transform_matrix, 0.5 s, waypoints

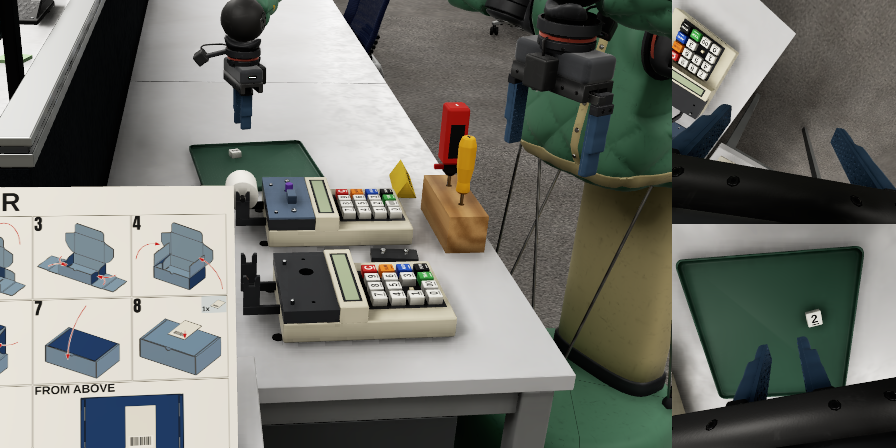R 650 -420 101, 0 0 -100, -15 -99 0, 30. L 715 465 354, 0 0 -100, 0 100 0, 110. Base. Camera 1479 1145 711, -51 -74 -43, -84 55 5
right matrix: 0.989 -0.150 0.003 0.650 -0.150 -0.989 0.002 -0.420 0.003 -0.003 -1.000 0.101; gripper: 0.030
left matrix: -1.000 0.000 -0.001 0.715 0.000 1.000 0.001 0.465 0.001 0.001 -1.000 0.354; gripper: 0.110
base: 0.000 0.000 0.000

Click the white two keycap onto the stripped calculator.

right matrix: 0.993 -0.119 0.002 0.642 -0.119 -0.993 -0.001 -0.467 0.002 0.001 -1.000 0.047
left matrix: -1.000 0.000 -0.002 0.716 0.000 1.000 0.002 0.465 0.002 0.002 -1.000 0.354
